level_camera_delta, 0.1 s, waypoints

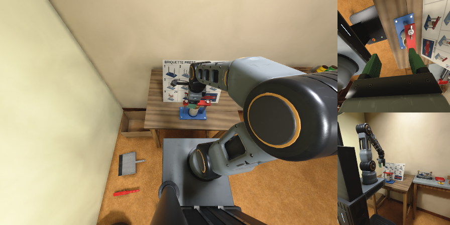R 119 508 344, 0 100 0, 12 0 99, 68. Base. Head 0 62. Camera 1593, 0 88 47, 100 0 0

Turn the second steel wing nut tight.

R501493493499499500526 B500500500 E500499
